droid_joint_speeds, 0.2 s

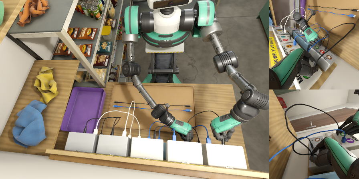R joints 64 2 -46 55 76 -35 -77, 689 121 209, 67 30 -68, -1 92 39, 1, tips 16 35 125, 16 56 126, 6 45 64, -10 43 57, -22 41 52. L joints 83 17 -21 54 47 -96 -100, 690 231 367, 64 26 -72, 7 92 39, 0, tips 16 -37 124, 17 -58 125, 7 -45 64, -10 -43 57, -22 -41 52. Torso joints 297. Base. Camera 771 -42 1034, -40 -16 -90, -9 99 -14

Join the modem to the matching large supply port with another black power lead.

[0.00, 0.00, 0.00, -0.01, 0.01, 0.00, -0.01, 1.00, 0.001, 0.016, -0.005, 0.001, -0.016, -0.005, 0.000, 0.000, 0.000, 0.000, 0.000, 0.000, 0.000, 0.000, 0.000, 0.02, -0.01, 0.00, -0.03, 0.00, 0.01, -0.01, 1.00, 0.006, -0.010, -0.005, 0.005, 0.011, -0.006, 0.000, 0.000, 0.000, 0.000, 0.000, 0.000, 0.000, 0.000, 0.000, 0.000, 0.000, 0.000, 0.00]
